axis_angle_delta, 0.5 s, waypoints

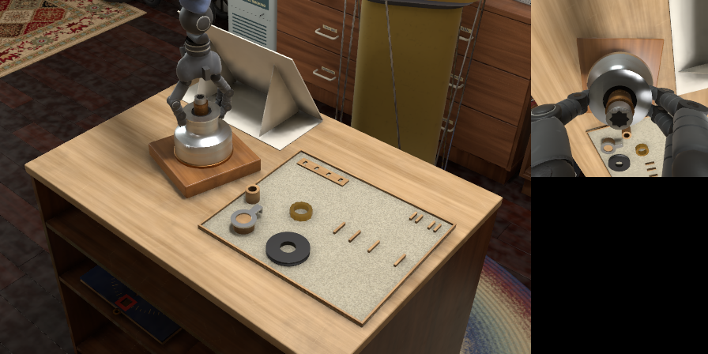R 631 -488 160, 0 -1 -100, -66 75 0, 78, tips 0 -54 176, 15 48 178, -15 47 178. Base. Camera 2101 -9 1175, -77 -16 -62, -21 98 0

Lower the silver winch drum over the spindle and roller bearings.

position: -0.1 0.0 0.0; gripper: 8.2; thumb: 0.0 -0.3 0.0; index: 0.0 0.2 0.0; middle: 0.0 0.2 0.0
base: 0.0 0.0 0.0
